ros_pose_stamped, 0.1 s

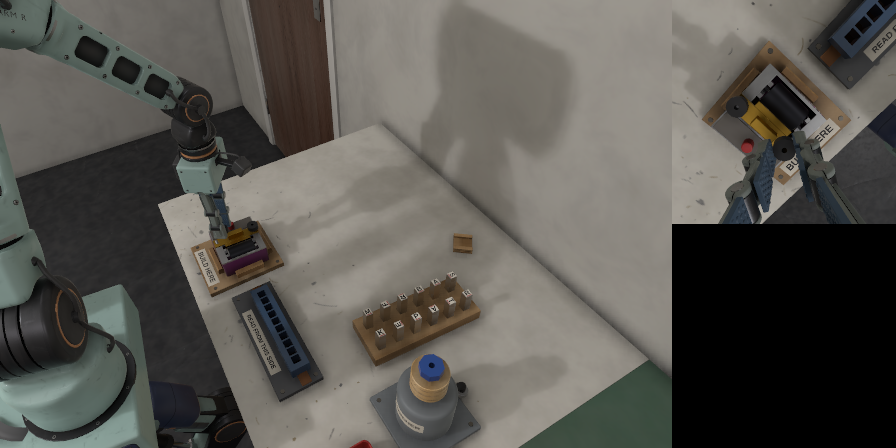R 284 296 116, -3 1 -100, -45 -89 0, 22. Base. Camera 275 -428 779, 23 66 -71, 92 -39 -6
pose: {position: {x: 0.2842, y: 0.2961, z: 0.1159}, orientation: {x: -0.973, y: 0.232, z: 0.015, w: 0.001}}
gripper: {position: 0.0219}
base: {forward: 0.0000, left: 0.0000, turn_left: 0.000}

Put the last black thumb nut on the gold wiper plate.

pose: {position: {x: 0.2764, y: 0.2993, z: 0.1149}, orientation: {x: -0.971, y: 0.241, z: 0.012, w: -0.002}}
gripper: {position: 0.0000}
base: {forward: -0.0001, left: -0.0002, turn_left: 0.000}
